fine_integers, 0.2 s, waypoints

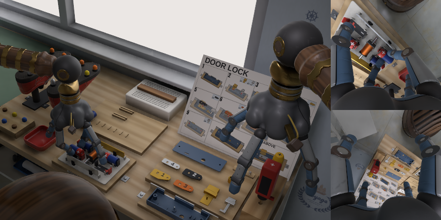R 594 -228 345, 0 0 -100, 0 100 0, 195, tips 0 -110 179, 109 0 179, 0 109 179, -109 0 179. L 476 355 57, -6 -8 -100, -98 -20 7, 23, tips 0 20 179, 116 0 177, 0 -22 179, -123 0 175. Base. Camera -8 -479 936, 58 54 -61, 70 -71 5
59415,-22787,34481,0,-31393,11,19540,0,-10957,17893,10937,2,17899,2,10937,17899,-10938,2,17899,47615,35490,5722,23611,-19221,21,2273,0,2000,17930,11565,9,17730,34,-2233,17885,-12333,20,17450,0,0,0

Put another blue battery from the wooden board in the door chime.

59403,-22791,34496,0,-31398,1,19540,0,-10955,17894,10936,2,17900,2,10936,17900,-10936,2,17900,47629,35506,6652,23652,-19257,-9,2851,0,2379,17852,12165,9,17430,35,-2436,17890,-12763,20,17209,-2,-21,-3
